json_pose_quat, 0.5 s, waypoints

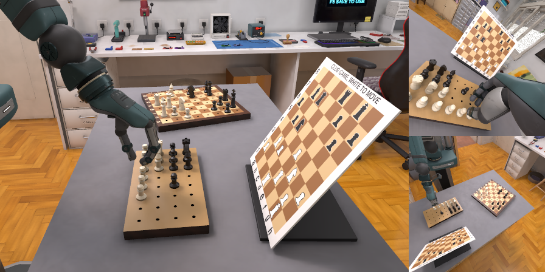R 539 -115 947, 0 0 -100, 96 -27 0, 12, tips 15 33 124, 24 61 126, 6 61 125. Camera 675 -660 1274, -1 89 -46, 100 1 0
{"arm": {"position": [0.539, -0.115, 0.947], "rotation": [0.001, -0.796, -0.605, -0.002], "gripper": 0.012, "thumb": [0.015, 0.033, 0.124], "index": [0.024, 0.061, 0.126], "middle": [0.006, 0.061, 0.125]}}

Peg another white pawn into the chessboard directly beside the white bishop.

{"arm": {"position": [0.539, -0.118, 0.900], "rotation": [-0.001, -0.796, -0.605, -0.001], "index": [0.024, 0.060, 0.125]}}
